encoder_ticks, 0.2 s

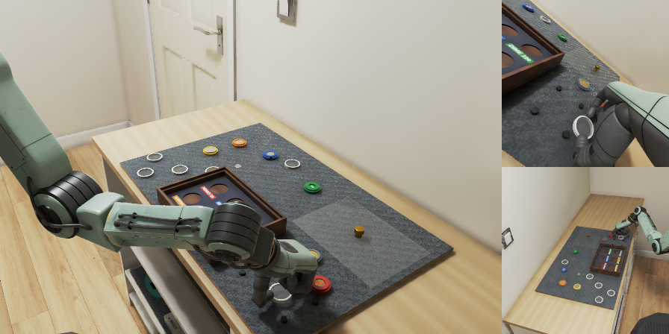R joints 68 28 79 32 -88 -58, 415 -511 25, 0 0 -100, 100 -10 0, 22, tips 23 27 129, 23 84 131, 8 53 78, -14 49 70. Torso joints 620. Base. Camera -34 -903 674, 58 62 -52, 74 -67 1
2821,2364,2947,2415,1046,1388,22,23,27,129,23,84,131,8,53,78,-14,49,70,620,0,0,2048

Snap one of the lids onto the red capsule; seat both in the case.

2795,2386,2940,2389,1071,1457,7,23,32,128,23,79,129,8,53,77,-14,50,68,620,0,0,2048
